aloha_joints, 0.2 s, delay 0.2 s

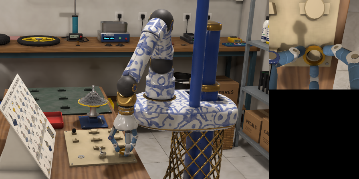R joints -73 43 -20 98 20 43 -107, 315 419 27, 0 1 -100, -87 49 0, 37, tips 0 -26 146, 23 13 147, -23 13 147. Torso joints 517. Base. Camera 624 1814 689, -23 -93 -28, -97 22 4
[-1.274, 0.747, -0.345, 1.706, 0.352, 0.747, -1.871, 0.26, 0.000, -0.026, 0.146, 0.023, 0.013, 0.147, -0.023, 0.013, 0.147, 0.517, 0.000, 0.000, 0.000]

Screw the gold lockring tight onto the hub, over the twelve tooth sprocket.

[-1.280, 0.634, -0.393, 1.784, 0.334, 0.786, -1.928, 0.16, 0.000, -0.021, 0.145, 0.017, 0.010, 0.145, -0.016, 0.009, 0.144, 0.517, 0.000, 0.000, 0.000]
